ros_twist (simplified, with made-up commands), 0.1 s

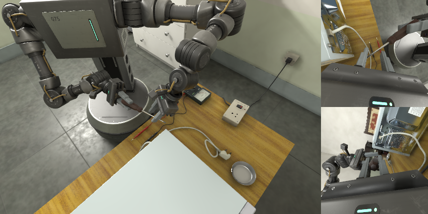R 412 233 255, 69 72 -1, 32 -33 -89, 22. L 454 335 238, 11 -55 -83, -95 -29 6, 35. Camera 821 407 801, -58 -6 -81, -3 100 -6

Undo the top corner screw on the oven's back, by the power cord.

right_twist: {linear: {x: 0.000, y: 0.000, z: 0.000}, angular: {x: 0.00, y: 0.00, z: 0.00}}
right_gripper: {position: 0.000}
left_twist: {linear: {x: 0.007, y: -0.004, z: -0.002}, angular: {x: 0.00, y: 0.00, z: 0.00}}
left_gripper: {position: 0.035}
